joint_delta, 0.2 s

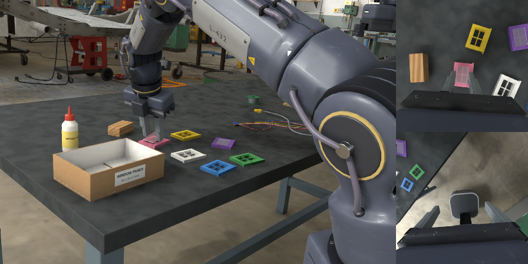R joints -36 34 -2 82 -16 76 40, 445 3 238, 0 0 -100, 0 -100 0, 110. L joints 32 53 11 57 -14 48 -57, 637 445 27, 33 -13 -93, -54 -84 -7, 29. Torso joints 534. Camera -308 419 328, 95 -8 -29, -6 -100 8

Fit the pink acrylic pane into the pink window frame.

L501503500498500499499498
